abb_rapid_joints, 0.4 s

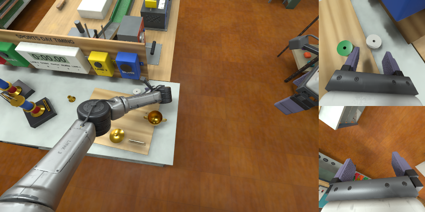R joints 95 67 -77 118 -81 100 3, 441 -330 1295, 6 6 -100, 75 -66 1, 94. L joints 60 6 -96 55 27 -95 -68, 613 140 914, 32 70 -64, 80 -56 -21, 60. Torso joints 499. Base. Camera 220 6 1625, 42 4 -91, 10 -99 0
T_ROB_R: MoveAbsJ [94.7,67.1,-76.5,117.5,-80.6,100.0,3.2], vmax, fine, tool0;
T_ROB_R: g_MoveTo 94.0;
T_ROB_L: MoveAbsJ [60.1,5.8,-96.4,54.5,27.5,-95.3,-68.1], vmax, fine, tool0;
T_ROB_L: g_MoveTo 60.1;
Set_torso [498.6];
Set_base [0.0,0.0,0.0];

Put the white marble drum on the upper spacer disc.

T_ROB_L: MoveAbsJ [60.0,6.0,-96.4,52.9,27.3,-93.6,-68.9], vmax, fine, tool0;
Set_base [0.0,0.1,0.0];
